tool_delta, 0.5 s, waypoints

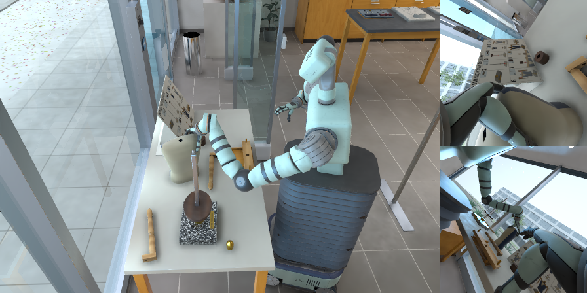R 326 1010 1440, -52 77 -38, -62 -64 -45, 81, tips 13 -31 89, 18 110 90, 3 111 91. L -142 963 1175, -31 94 -16, 48 1 -88, 81, tips 12 13 102, 18 -93 102, 4 -96 102. Base. Camera 1142, -1 64 77, 100 1 0

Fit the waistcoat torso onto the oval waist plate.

R500500500t500500500i500500500m500500499 L509526497514501539499t500483504i499511503m500506501 B500500500
